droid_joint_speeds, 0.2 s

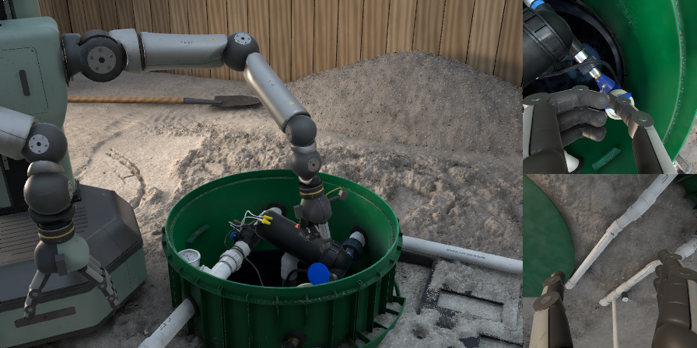R joints 103 -12 -121 66 -65 25 80, 550 84 355, 0 0 -100, 0 100 0, 126, tips 0 -75 145, 23 74 147, 0 74 147, -23 74 147. L joints 2 89 -34 81 -47 -3 -96, 378 685 231, 17 15 -97, 98 1 18, 0, tips 0 0 145, 23 -11 108, 0 -11 108, -23 -11 108. Torso joints 176. Camera 1444 148 1007, -85 30 -43, 34 94 -2

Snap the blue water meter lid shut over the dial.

[0.00, 0.00, 0.00, 0.00, 0.00, 0.00, 0.00, 0.00, 0.000, 0.000, 0.000, 0.000, 0.000, 0.000, 0.000, 0.000, 0.000, 0.000, 0.000, 0.000, 0.10, -0.35, 0.02, -0.20, -0.08, -0.33, 0.54, 1.00, 0.000, 0.000, 0.000, 0.000, 0.000, 0.000, 0.000, 0.000, 0.000, 0.000, 0.000, 0.000, 0.000]
